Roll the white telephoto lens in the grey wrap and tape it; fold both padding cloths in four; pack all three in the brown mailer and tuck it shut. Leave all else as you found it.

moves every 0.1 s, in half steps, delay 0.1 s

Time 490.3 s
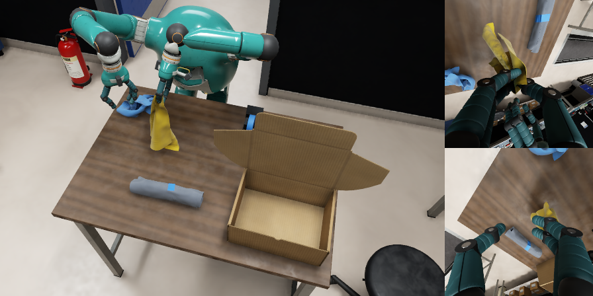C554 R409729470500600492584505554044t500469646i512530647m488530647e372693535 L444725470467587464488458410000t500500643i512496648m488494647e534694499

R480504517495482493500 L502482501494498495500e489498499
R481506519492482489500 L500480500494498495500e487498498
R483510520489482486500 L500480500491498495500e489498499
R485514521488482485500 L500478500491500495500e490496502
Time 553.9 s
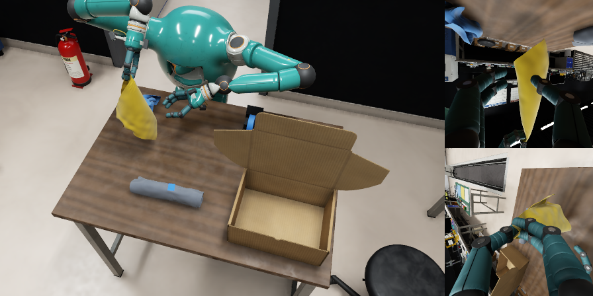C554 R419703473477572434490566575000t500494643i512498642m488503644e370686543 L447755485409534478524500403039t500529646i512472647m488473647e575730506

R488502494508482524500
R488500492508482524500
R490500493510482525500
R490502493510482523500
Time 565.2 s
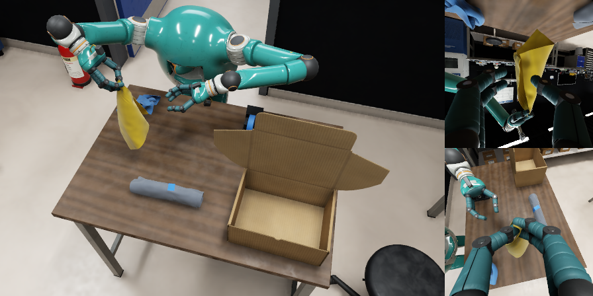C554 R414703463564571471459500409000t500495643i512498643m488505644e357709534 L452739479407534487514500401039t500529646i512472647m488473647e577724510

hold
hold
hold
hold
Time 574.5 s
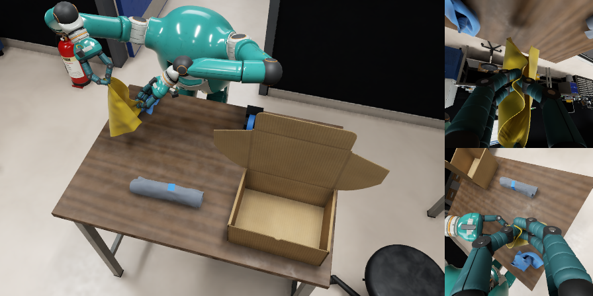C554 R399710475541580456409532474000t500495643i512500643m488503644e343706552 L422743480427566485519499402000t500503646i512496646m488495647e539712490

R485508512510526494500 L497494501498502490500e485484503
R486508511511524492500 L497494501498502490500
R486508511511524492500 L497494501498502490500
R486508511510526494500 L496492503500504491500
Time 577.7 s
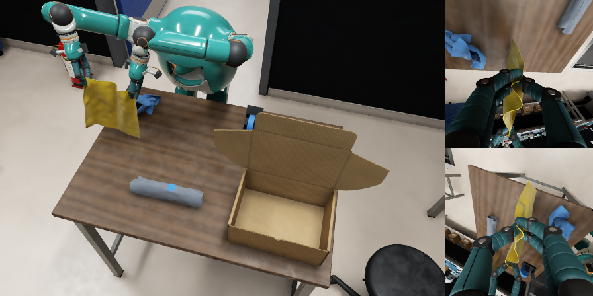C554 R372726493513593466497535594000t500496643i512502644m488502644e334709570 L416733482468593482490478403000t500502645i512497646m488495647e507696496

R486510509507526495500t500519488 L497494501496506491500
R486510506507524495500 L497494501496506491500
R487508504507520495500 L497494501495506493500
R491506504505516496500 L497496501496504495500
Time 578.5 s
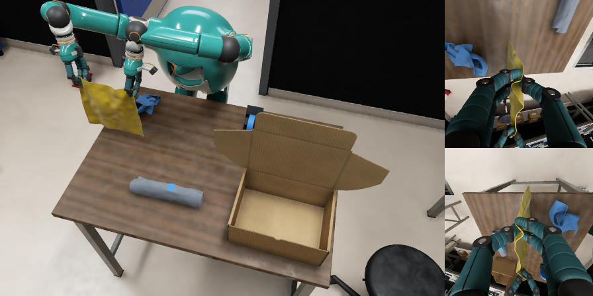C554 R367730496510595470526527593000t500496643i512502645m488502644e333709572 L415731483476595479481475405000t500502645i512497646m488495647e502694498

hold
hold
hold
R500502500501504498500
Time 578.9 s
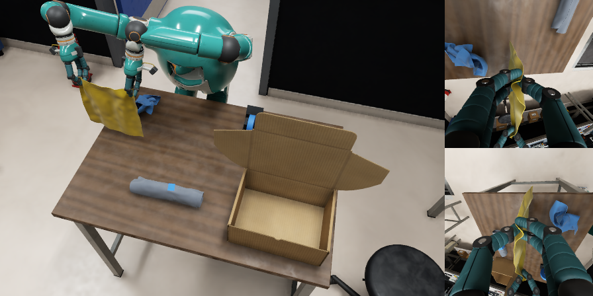C554 R367730496510595470526527593000t500496643i512502645m488502644e333709572 L416731483476595479481475405000t500502645i512497646m488495647e502694498

R497502501501506498500 L499498502499502497500
R497502501
hold
hold
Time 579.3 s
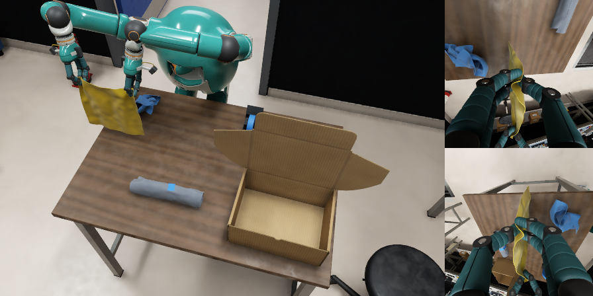C554 R367730496510595470528526592000t500496643i512501645m488502644e333709572 L416730483477595479480475405000t500502645i512497646m488495647e501694498

R500500500
hold
hold
hold
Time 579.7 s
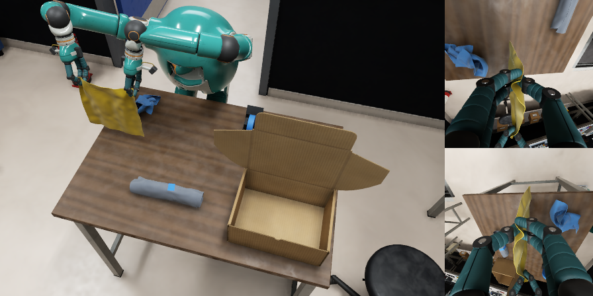C554 R367730496510595470528526592000t500496643i512501645m488502644e333709572 L416730483477595479480475405000t500502645i512497646m488495647e501694498

hold
hold
hold
hold
R499504497503500499500 L500506496502500501500
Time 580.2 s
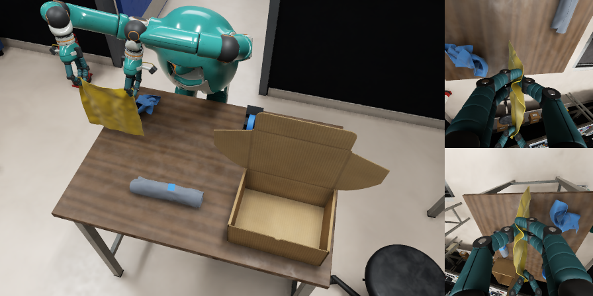C554 R367730496510595470528526592000t500496643i512501645m488502644e333709573 L416730483477595479480475405000t500502645i512497646m488495647e501694498

R498510495 L501510494504500502500
R500516491505500498500 L503516490504500502500
R499520488505498498500 L503518486505500503500
R498524483505498498500 L501524480506502501500
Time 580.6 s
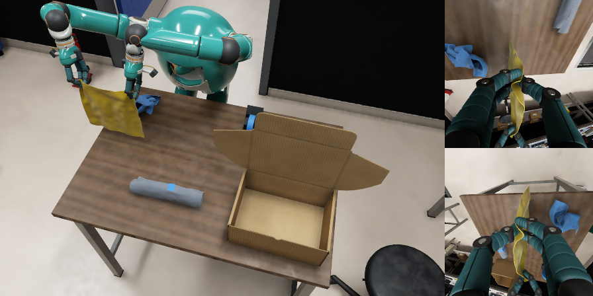C554 R367732495511596473528523593000t500496643i512501645m488502644e333709571 L416733482476595481480476405000t500502645i512497646m488495647e502696497

R498528479505500498500 L500528478506502501500
R496534473504500500500 L498532474506502501500
R493536470503500499500 L496536469504500500500
R492536467503500499500 L492536467503500499500
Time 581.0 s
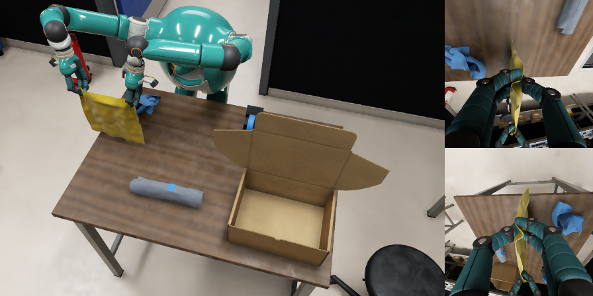C554 R366739490511597477528520594000t500496643i512501645m488502644e334711568 L416739476475596486479481404000t500502645i512497646m488495647e503700494

R491536464503500499500 L492536467
R491534464 L494534463503500499500
R491534464 L494534463
R491534464e507504479 L491534464500500500500
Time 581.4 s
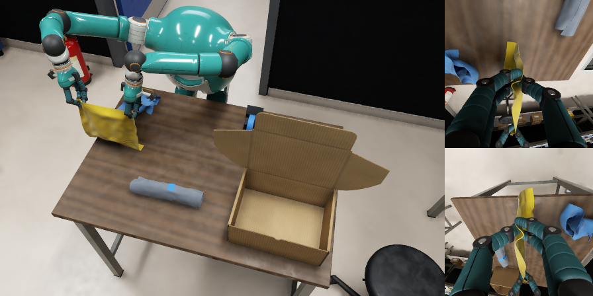C554 R364747482512597478528518594000t500496643i512501644m488502644e335713562 L414747469476596488479483404000t500502645i512497646m488495647e500705492

R491534464e508500480 L491534464497500501500
R491532464497500501500e506506480 L491532464496500503500
R491532464 L491532464
R490530463496500500500 L490532463497500501500
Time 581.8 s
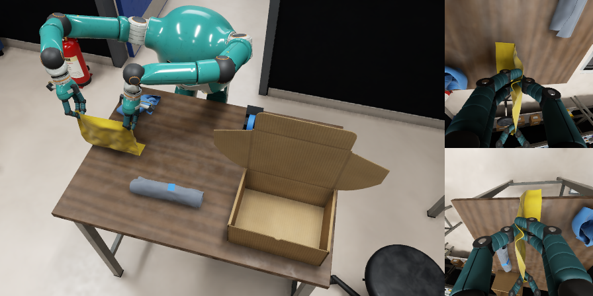C554 R363753475512597478528518594000t500496643i512501644m488502644e336714558 L413753462475596487479482404000t500502645i512497646m488495647e498710490

R491530461 L491532461496498500500
R491530461495502502500 L492530462495498502500
R491530461495502502500 L491530464495500502500
R490530463495502502500 L491530461495500502500
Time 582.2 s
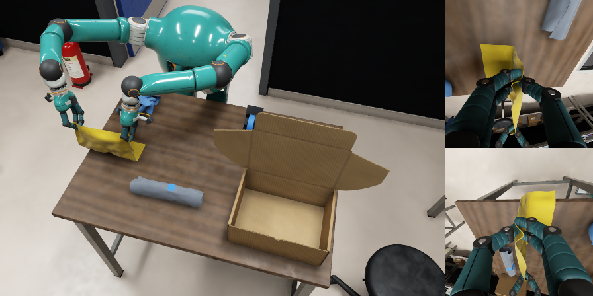C554 R360760466511596475528522594000t500496643i512501644m488502644e338716552 L411761453474595484480479404000t500502645i512497646m488495647e495714489

R490530463495500502500 L488530462495498502500
R491530461493500501500 L489528461493498501500
R492526460493502501500 L489526461493498501500
R489524461492502503500 L489526461493498501500
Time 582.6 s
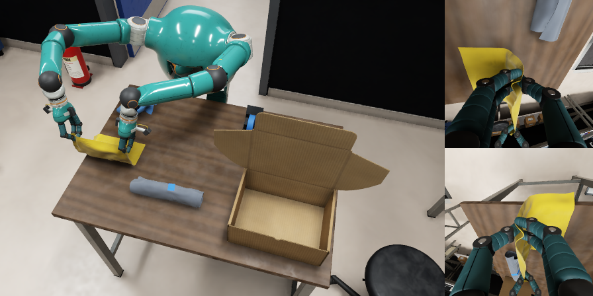C554 R358767457510595471528525593000t500496643i512501644m488502644e339720548 L408767444474594479481474405000t500502645i512497646m488495647e491719488

R489522461491502504500 L489524461492498503500
R490520463492502503500 L490518463492498503500
R492516467492502503500 L492516467492500503500
R492512471493502501500 L492514471492498503500
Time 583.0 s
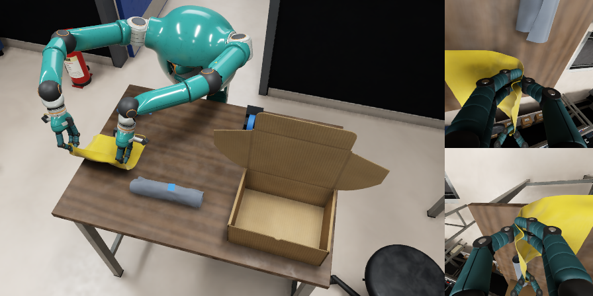C554 R356771449508594465529531591000t500496643i512501644m488502644e342723543 L406772436473593474483469406000t500502645i512497646m488495647e486723489

R494510477495500502500 L494510477495498502500
R496508482495500502500 L495506484
R497506487 L497504487497500501500
R498502495 L496502494
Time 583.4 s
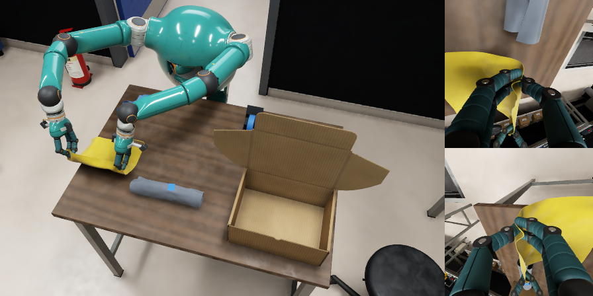C554 R355773444507592461529535589000t500496643i512501644m488502644e343725540 L405774431472592471484466407000t500502645i512497646m488495647e483726490

hold
hold
hold
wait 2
R501498503 L501498503498500499500
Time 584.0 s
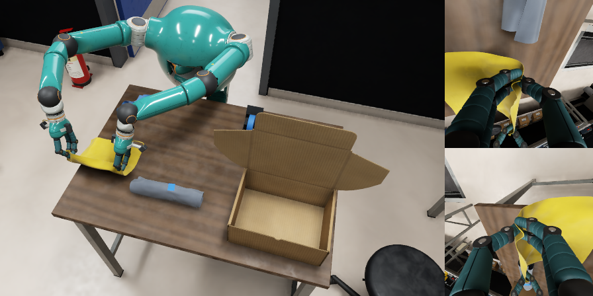C554 R355773444507592461529535589000t500496643i512501644m488502644e343725540 L405774430472591470484465408000t500502645i512497646m488495647e482727490

R501496507499500502500 L501496507496500498500
R503494513496500503500 L503494511496500495500
R502494517496502503500 L503492515496500495500
R502494521495502504500 L503492520494498495500
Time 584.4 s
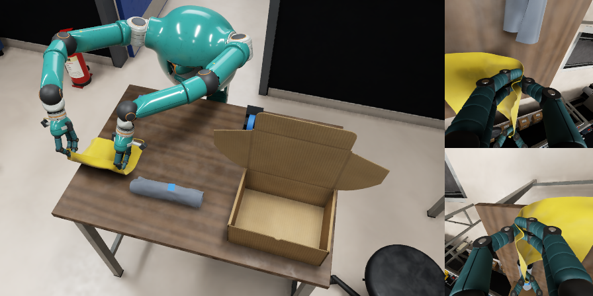C554 R355772445506591460529537588000t500496643i512501644m488502644e342724542 L405773432474591468483463409000t500502645i512497646m488495647e484725490

R503494524495502506500e485484528 L504494522492498494500
R504496531493500505500 L506498528490498497500e523472498
R506500537491500504500 L507500535489498499500
R507502539490502502500 L508502540488498501500
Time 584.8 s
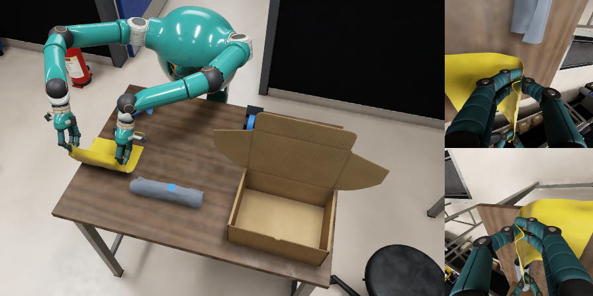C554 R356772451502590455528542586000t500496643i512501644m488502644e338722548 L406772437477589462484458411000t500502645i512497646m488495647e487721489

R507506539490502502500 L508506540489500503500
R508508538489502503500 L509508539489500503500
R506512537487502503500 L509510536489498503500
R505518534487502503500 L508518533489498503500
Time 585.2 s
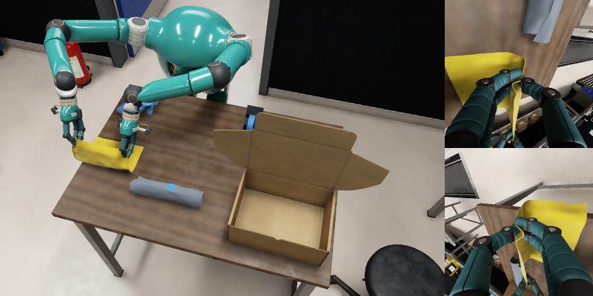C554 R357773459499585448528550582000t500496643i512501644m488502644e333721558 L408773446475585454485450415000t500502645i512497646m488495647e494715489

R506526532489502503500 L506524532487498503500
R505528530489502503500 L508528529487498503500
R504530527487502503500 L506528528489498503500
R504530527488502501500 L505530525489498503500
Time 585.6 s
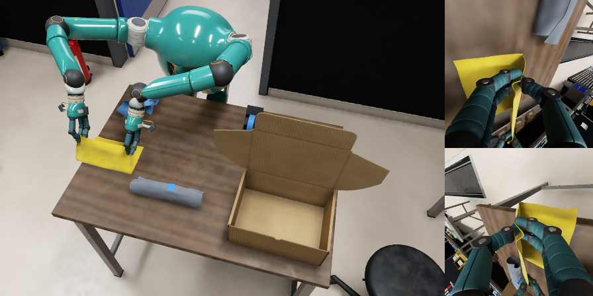C554 R358778466496580441528558576000t500496643i512501645m488503644e329723567 L409778452474580446488442420000t500502645i512497646m488495647e496713489

R505530525490500502500 L504530522490498502500
R505530521492500503500 L505530521493500501500
R503526515495502502500 L505526516495500502500
R503522513495502502500 L503522513495498502500
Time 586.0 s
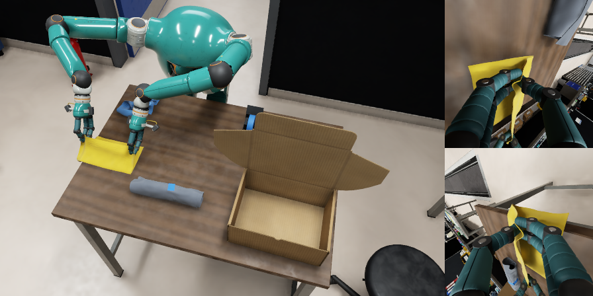C554 R359784471494576435528564572000t500496642i512501645m488503644e327725572 L410784457473576441489437423000t500502645i512497646m488495647e496714489

R502520510 L502520510496498500500
R501516507497500501500 L503516508497500501500
R500510504 L503510504497500501500
L502506501
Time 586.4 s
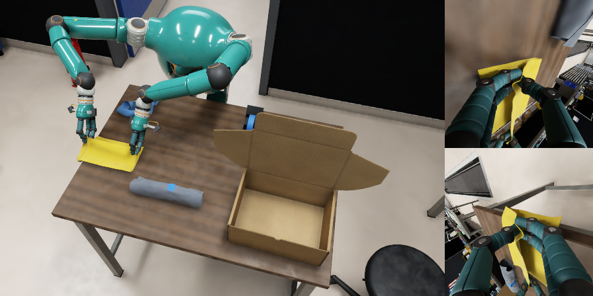C554 R360788472493574433527566570000t500496642i512502645m488503644e327726573 L410788459473574438491434425000t500502645i512497646m488495647e495716488

hold
hold
R500500500
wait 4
R501496503 L501496503
R502492505 L502492505
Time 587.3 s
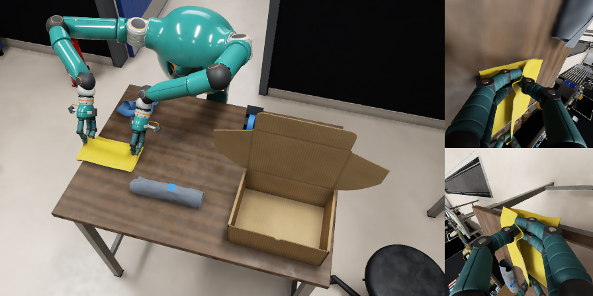C554 R360788473493574433527566570000t500496642i512502645m488503644e327727573 L410789459473574438491434426000t500502645i512497646m488495647e495717488

R504490509 L504490509
R505492512 L505492512e504484505
R504498513 L505498512
R504504513 L504504513
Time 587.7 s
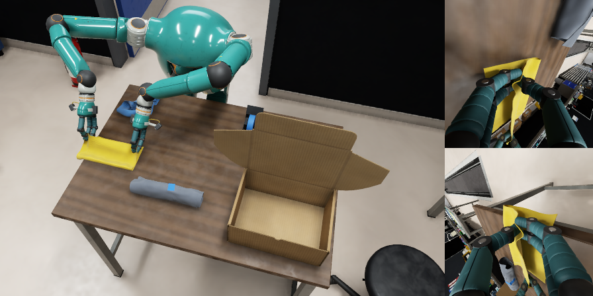C554 R361786475493574433527566570000t500496642i512502645m488503644e327726575 L411787461473574438491434426000t500502645i512497646m488495647e495715489

R503508511 L503510511
R501508507 L503508508
hold
L499502502
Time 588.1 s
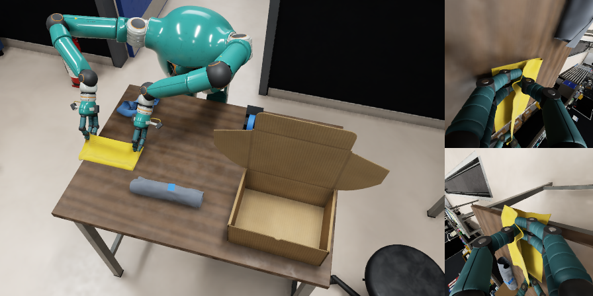C554 R361788477493574433527566570000t500496642i512502645m488503644e326726576 L412788463473574438491434426000t500502645i512497646m488495647e495715489

L500502500
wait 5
Rt500516491i500488493m500488494 Lt500479486i500516491m500518490
Rt500504497i500500498m500499498 Lt500494494i500504496m500506495
Rt500489502i500513501m500512501 Lt500512500i500489500m500491499
Rt500483503i500517502m500516502 Lt500518501i500484501m500486500
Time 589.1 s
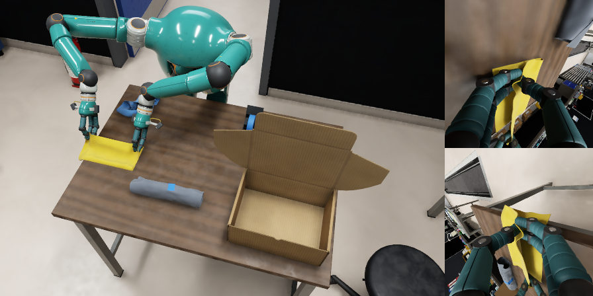C554 R361788477493574433527566570000t500496642i512502645m488503644e326726576 L412789463473574438491434426000t500502645i512497646m488495647e495715489

Rt500482503i500518502m500516502 Lt500519502i500483502m500485501
R502500501t500489502i500510502m500509502 Lt500512501i500489501m500490501
Rt500497501i500504501m500503501 Lt500504500i500496500m500496500
hold
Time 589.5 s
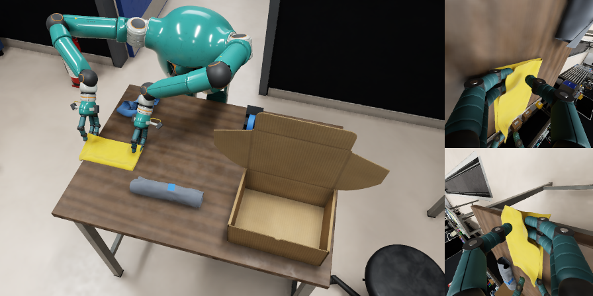C554 R361788477493574433527566570023t500479645i512520646m488519646e326726576 L412789463473574438491434426023t500521646i512481647m488481647e495715489

Rt500501500i500499500 Lt500499500m500501500
hold
Li500500501
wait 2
R500500504 L502500505
R499500511 L504498509
R500496518 L508496515i500499500
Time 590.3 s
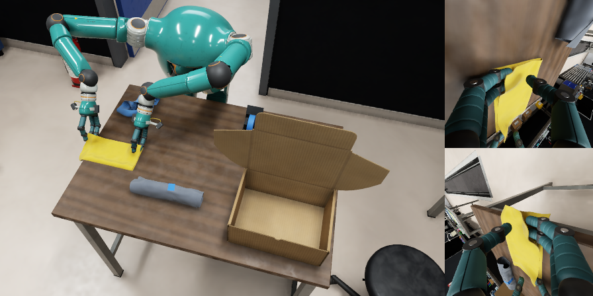C554 R362788477493574433527566570023t500480646i512520647m488519647e326726577 L412789463473574438491434426022t500521645i512481647m488481647e495715489

R500494522 L511494519
R498490526 L514490521
R494486529503500499500 L518486523503500499500
R487478529505500498500 L521476524508502497500
